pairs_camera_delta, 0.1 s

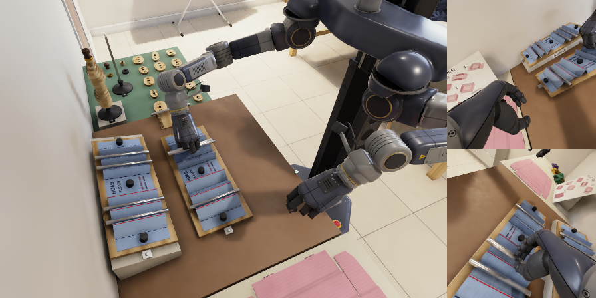R -109 -7 985, -3 59 80, 39 75 -54, 7, tips 15 33 124, 23 56 125, 7 55 125, -10 42 56, -22 42 51. L 194 136 713, -14 57 81, 92 -24 32, 27, tips 15 -26 124, 23 -68 125, 7 -68 125, -10 -40 66, -21 -39 60. Base. Camera 790, -1 -67 -74

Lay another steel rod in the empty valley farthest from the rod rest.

R: position x=+23 y=+36 z=-33 rotation rx=-2.4 ry=+0.8 rz=-0.7 grip=-7 thumb thumb_x=+1 thumb_y=+13 thumb_z=-4 index index_x=-1 index_y=-7 index_z=-3 middle middle_x=+0 middle_y=-7 middle_z=-3 ring ring_x=+0 ring_y=+1 ring_z=-1 little little_x=+1 little_y=+0 little_z=+0 | L: position x=+0 y=+0 z=+0 grip=+1 thumb thumb_x=+0 thumb_y=-1 thumb_z=+0 middle middle_x=+0 middle_y=+0 middle_z=+0 ring ring_x=+0 ring_y=+0 ring_z=+0 little little_x=+1 little_y=+0 little_z=-1 | base forward=+0 left=+0 turn_left=+0.0
